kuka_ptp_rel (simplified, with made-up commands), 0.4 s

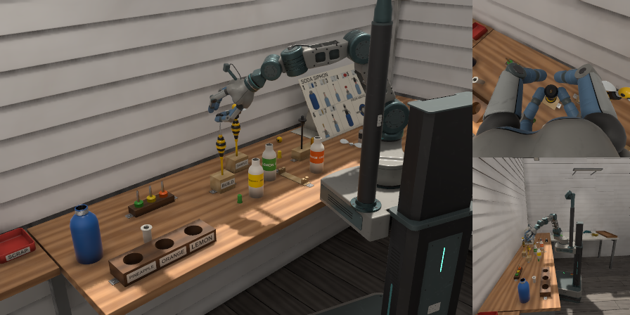R joints 36 -112 20 89 21 23 144, 452 433 301, 50 58 -64, 24 -81 -54, 34, tips 0 -25 155, 21 0 154, 0 28 157, -28 0 156. Torso joints 579. Base. Camera -1090 977 859, 85 -34 -41, -38 -92 -3

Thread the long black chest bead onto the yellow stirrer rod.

PTP_REL {A1 0.31, A2 -0.22, A3 0.60, A4 0.82, A5 -0.29, A6 -1.34, A7 0.53}
GRIP(19.6)
